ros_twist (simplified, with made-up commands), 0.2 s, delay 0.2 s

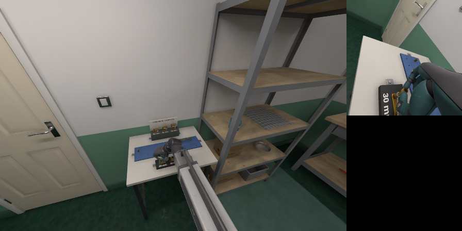R 574 327 54, 1 0 -100, 33 94 0, 0, tips 17 37 103, 19 59 104, 7 32 74, -8 29 67, -17 31 59. Base. Camera 43 180 783, 84 8 -53, 9 -100 0

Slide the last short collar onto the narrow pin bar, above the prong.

twist: {linear: {x: 0.002, y: -0.002, z: -0.006}, angular: {x: -0.04, y: -0.01, z: 0.03}}
gripper: {position: 0.000}
thumb: {thumb_x: 0.000, thumb_y: 0.000, thumb_z: 0.000}
index: {index_x: 0.000, index_y: 0.000, index_z: 0.000}
middle: {middle_x: 0.000, middle_y: 0.000, middle_z: 0.000}
ring: {ring_x: 0.000, ring_y: 0.000, ring_z: 0.000}
little: {little_x: 0.000, little_y: 0.000, little_z: 0.000}
cmd_vel: {linear: {x: 0.000, y: 0.000}, angular: {z: 0.00}}
